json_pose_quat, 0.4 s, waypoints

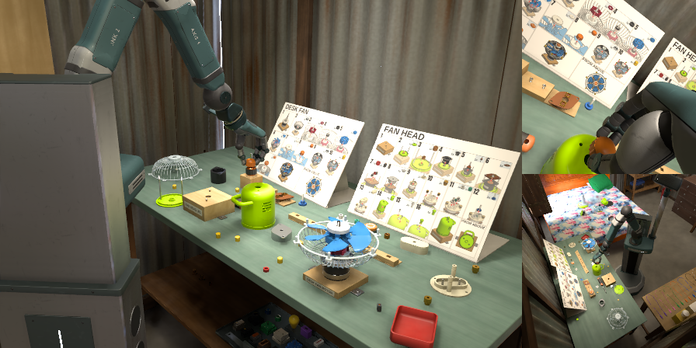R 392 -329 198, 11 7 -99, 54 -84 0, 19, tips 15 29 124, 21 61 125, 4 63 125. Base. Camera -898 -453 615, 94 7 -33, 7 -100 0
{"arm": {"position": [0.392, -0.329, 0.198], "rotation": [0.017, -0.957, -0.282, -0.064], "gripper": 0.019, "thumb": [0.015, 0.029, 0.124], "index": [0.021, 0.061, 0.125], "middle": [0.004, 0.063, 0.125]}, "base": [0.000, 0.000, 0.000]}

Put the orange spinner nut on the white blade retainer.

{"arm": {"position": [0.294, -0.443, 0.194], "rotation": [0.007, -0.989, -0.136, -0.064], "gripper": 0.004, "thumb": [0.016, 0.041, 0.120], "index": [0.021, 0.053, 0.122], "middle": [0.005, 0.057, 0.123]}}
